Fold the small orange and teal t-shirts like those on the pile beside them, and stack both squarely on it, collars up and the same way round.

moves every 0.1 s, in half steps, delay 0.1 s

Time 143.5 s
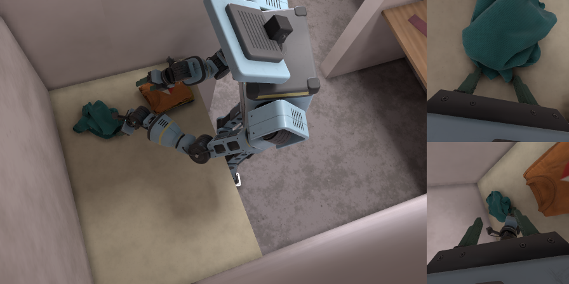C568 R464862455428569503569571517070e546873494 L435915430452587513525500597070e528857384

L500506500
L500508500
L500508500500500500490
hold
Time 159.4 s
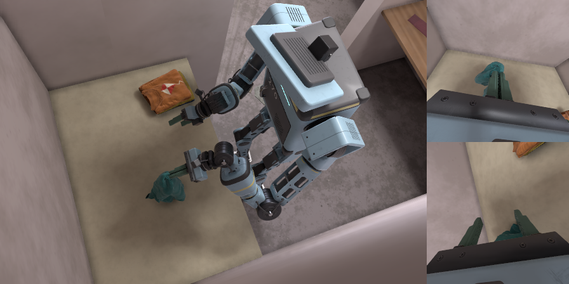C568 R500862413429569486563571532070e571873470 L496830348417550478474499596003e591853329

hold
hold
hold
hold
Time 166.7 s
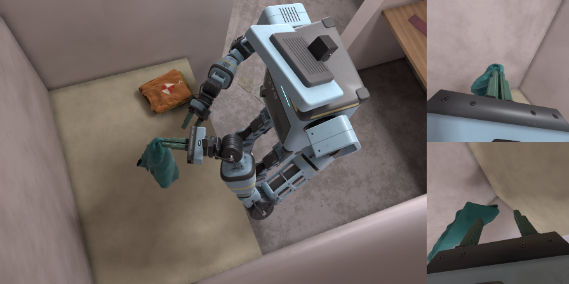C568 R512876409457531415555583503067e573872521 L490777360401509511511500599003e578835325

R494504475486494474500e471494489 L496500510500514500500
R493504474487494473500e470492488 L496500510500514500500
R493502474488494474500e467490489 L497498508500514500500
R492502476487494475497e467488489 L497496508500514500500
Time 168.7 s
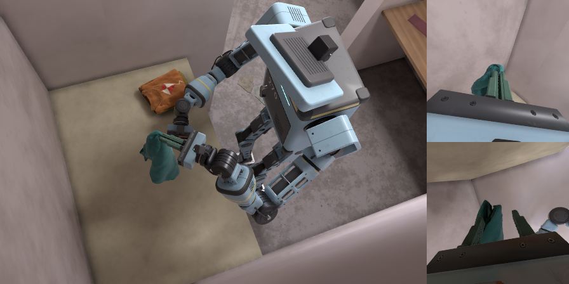C568 R505879382498504400600501498061e557870495 L489776365409509540540500592003e581833321

hold
hold
hold
hold
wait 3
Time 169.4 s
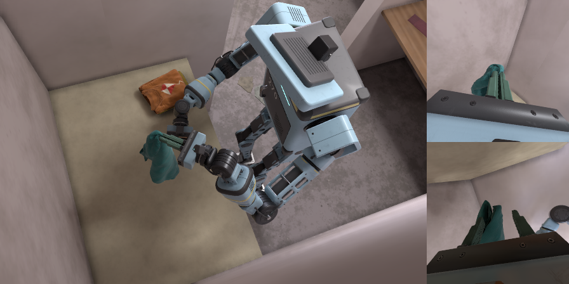C568 R505879382498504400600500498061e557870494 L489776365409509540540500592003e581833321

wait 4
R501502498500498500495
R499508490500492500500
R497512479500486500495
R498512473500484500500
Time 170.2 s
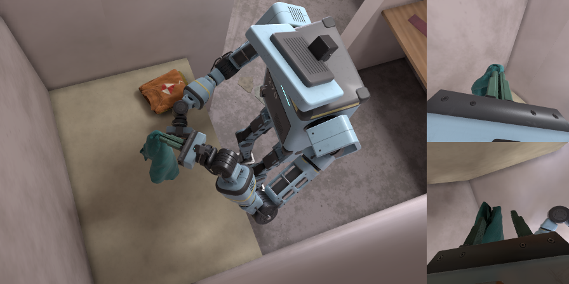C568 R504880380504503400600500504052e555869490 L489776365409509540540500592003e581833321

R499508471500484500496
R502506471500484500500
R503504469500484500500
R506500464501486498500
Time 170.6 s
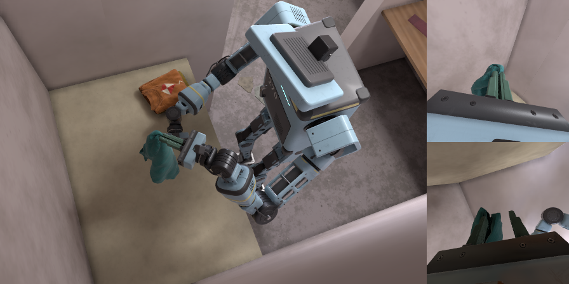C568 R505882373516503401599500516048e550865480 L489776365409509540540500592003e581833321

R510496459503490499500
R510496459502490501500
R508494465500490500500
R506490475
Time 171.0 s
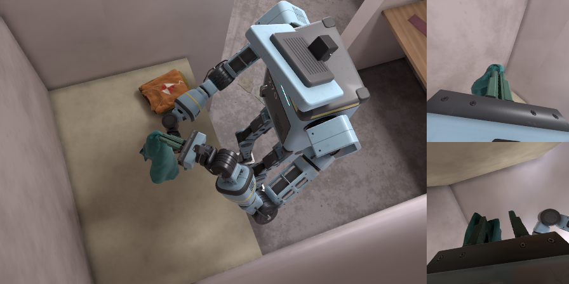C568 R506881366523504403597500523048e548861473 L489776365409509540540500592003e581833321

R504488486
R504486490
R503488495
R502494497
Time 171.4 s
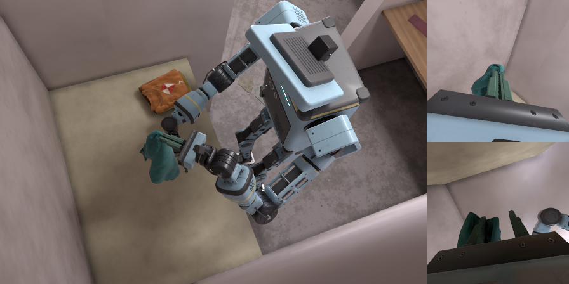C568 R508878363525504403597500525048e547859469 L489776365409509540540500592003e581833321

Re494498506
hold
hold
hold
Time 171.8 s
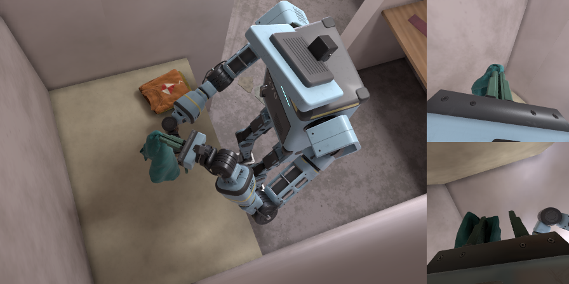C568 R508878362525504403597500525048e546859470 L489776365409509540540500592003e581833321

R499500502500500500489
hold
hold
hold
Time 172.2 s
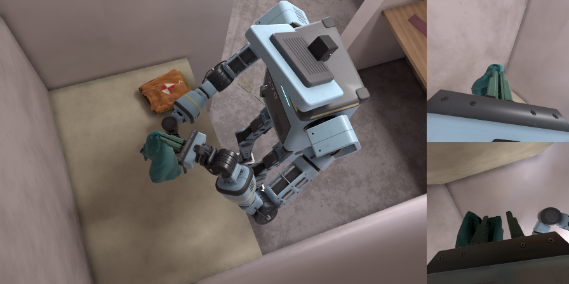C568 R508878363525504403597500525037e546859470 L489776365409509540540500592003e581833321

R500500500500500500491
hold
hold
hold
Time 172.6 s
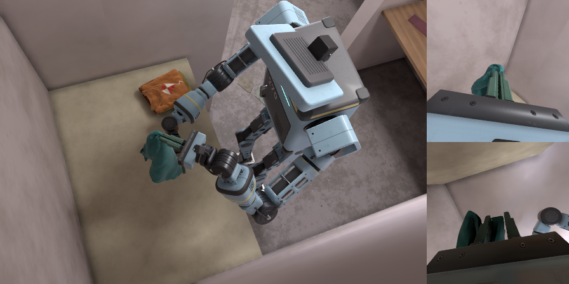C568 R507878363525504403597500525028e546859470 L489776365409509540540500592003e581833321

R500500500500500500491
hold
hold
hold
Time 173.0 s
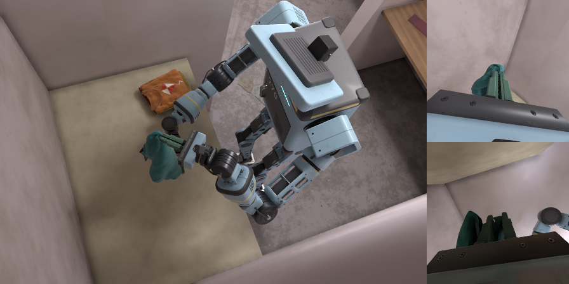C568 R507878363525504403597500525019e546859470 L489776365409509540540500592003e581833321

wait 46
R500500500500500500491
hold
hold
hold
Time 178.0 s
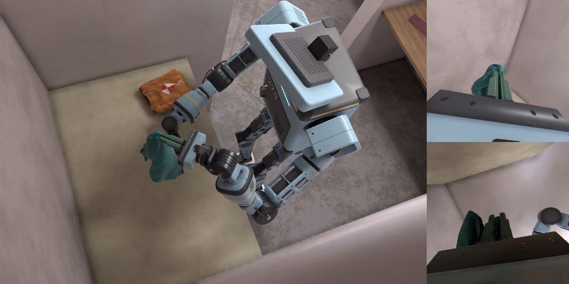C568 R507878363525504403597500525009e546859470 L489776365409509540540500592003e581833321

hold
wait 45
R500500500500500500495
R500500500500500500495
hold
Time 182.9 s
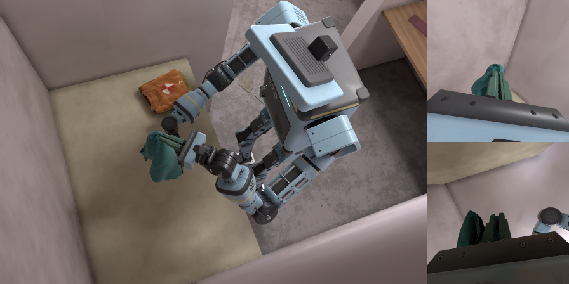C568 R507878363525504403597500525003e546859470 L489776365409509540540500592003e581833321

hold
hold
hold
hold
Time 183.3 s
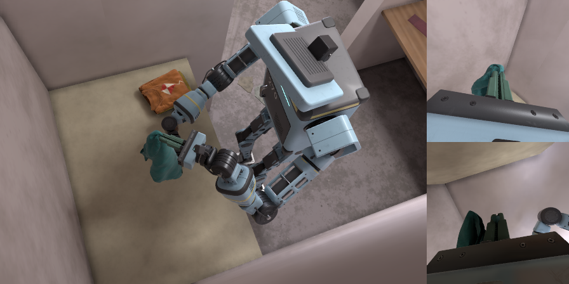C568 R507878363525504403597500525003e546859470 L489776365409509540540500592003e581833321

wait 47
R493492507500510507500 L504500490500496500500
R483482515500522512500 L506502480500492500500
R482476522500528514500 L506504475500490500500
R481474523500528514500 L507504474500492500500
